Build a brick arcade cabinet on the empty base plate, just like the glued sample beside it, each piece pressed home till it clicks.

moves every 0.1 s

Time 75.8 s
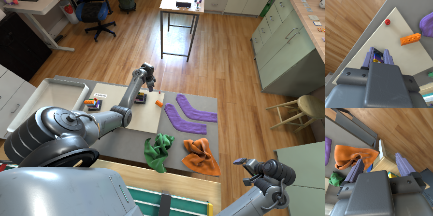C563 R602683251500600500560500420094e532645200 L474706397500600500541500409029e445641312 E553564

L534512506500482499500
L532515505500483499500
L527516505500484500500
L518514503501490500500
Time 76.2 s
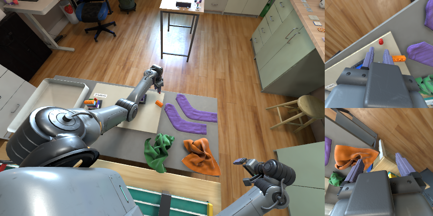C563 R602683251500600500560500420094e532645200 L488713399500600499564499423029e453635319 E553564

L509511502501497500500
L503509500
L501506500
hold
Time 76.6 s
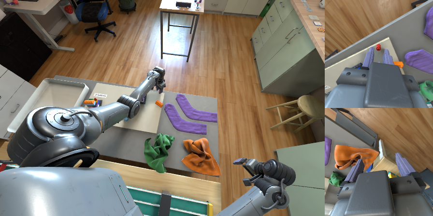C563 R602683251500600500560500420094e532645200 L490717399500600500566500425029e455633321 E553564

hold
hold
hold
L500504500500493500500
L500508501500487500500
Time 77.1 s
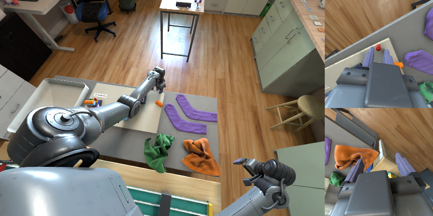C563 R602683251500600500560500420094e532645200 L490718399500600500569500428029e455633321 E553564

L500509501500485500500
L500508501500485500500
L500508500500490500500
L500508500500495500500
